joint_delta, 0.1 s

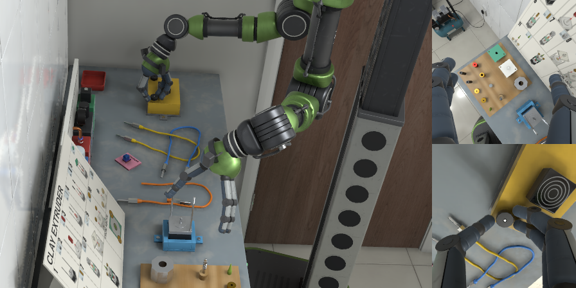R joints -8 7 77 29 -56 129, 535 -112 64, -2 -3 -100, -66 -75 3, 25, tips 0 -22 145, 12 20 147, -12 20 147. L joints 80 -12 127 47 -92 74, 248 584 284, 23 51 -83, 91 -42 0, 126, tips 0 75 145, 12 -74 147, -12 -74 147. Torso joints 845. Base. Camera 91 1661 1281, 10 -79 -60, -97 -21 12

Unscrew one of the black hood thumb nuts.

R505503497515485475493t500504500i500495500m500495500 B500500500
